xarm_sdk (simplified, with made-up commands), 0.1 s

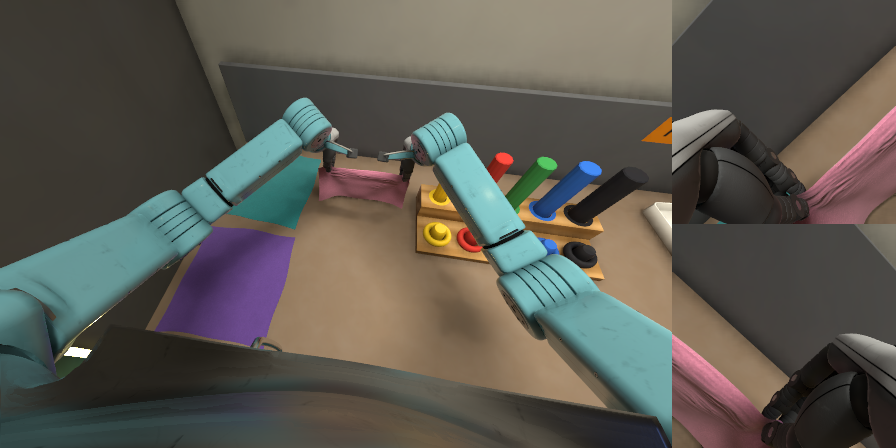R 599 -95 929, 1 0 -100, 100 -3 1, 0, tips 14 36 124, 21 49 125, 4 51 124. L 604 101 929, 1 0 -100, -100 3 -1, 0, tips 15 -36 125, 21 -50 125, 5 -47 126. Base. Head 9 57. Camera 117 10 1413, 53 8 -84, 15 -99 0
right.set_servo_cartesian([599.0, -94.8, 928.9, 179.4, 0.0, 88.3])
right.set_gripper_position(0)
right.move_thumb(13.9, 36.5, 123.5)
right.move_index(21.5, 49.3, 125.3)
right.move_middle(4.5, 51.2, 124.4)
left.set_servo_cartesian([604.2, 101.3, 928.6, -179.4, 0.0, -91.7])
left.set_gripper_position(0)
left.move_thumb(15.5, -36.3, 124.8)
left.move_index(20.8, -49.5, 125.4)
left.move_middle(4.6, -46.8, 125.7)
base.move(0.0, 0.0, 0.0)
head.move(8.5, 57.3)

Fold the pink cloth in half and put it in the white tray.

right.set_servo_cartesian([590.3, -95.3, 954.9, 178.3, 0.3, 88.8])
right.move_thumb(15.8, 42.6, 121.7)
right.move_index(20.3, 42.6, 122.4)
right.move_middle(4.5, 51.4, 123.9)
left.set_servo_cartesian([595.3, 101.8, 954.6, -178.3, -0.3, -91.3])
left.set_gripper_position(4)
left.move_thumb(16.5, -48.5, 120.9)
left.move_index(20.1, -43.0, 123.1)
left.move_middle(4.8, -43.0, 123.8)
base.move(0.0, -0.1, 0.0)
head.move(8.4, 57.4)
